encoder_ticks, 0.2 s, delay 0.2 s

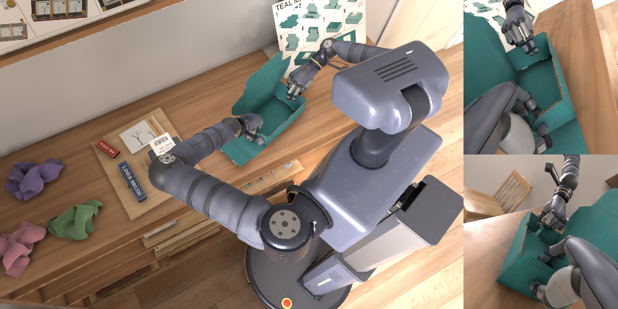R joints 15 63 -33 85 128 -69 -98, 418 -311 46, 3 38 -93, 8 92 38, 15, tips 15 34 123, 23 63 126, 6 64 125, -10 43 57, -21 41 52. L joints 80 16 -118 94 79 -19 7, 417 -91 31, -11 -10 -99, -22 97 -8, 0, tips 19 -35 106, 20 -49 106, 6 -45 63, -10 -43 56, -22 -42 51. Torso joints 775. Base. Camera 20 421 1171, 32 -31 -90, -71 -70 -1
2219,2767,1668,3010,3501,1264,934,15,15,34,123,23,63,126,6,64,125,-10,43,57,-21,41,52,2958,2229,705,3123,2952,1834,2125,0,19,-35,106,20,-49,106,6,-45,63,-10,-43,56,-22,-42,51,775,0,0,2048

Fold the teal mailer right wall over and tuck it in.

2281,2804,1602,3117,3334,1331,1106,0,18,51,117,22,52,122,6,54,121,-11,43,57,-21,42,52,2954,2226,702,3117,2970,1834,2110,0,22,-47,101,23,-37,96,6,-45,63,-10,-43,56,-21,-41,51,775,0,0,2048
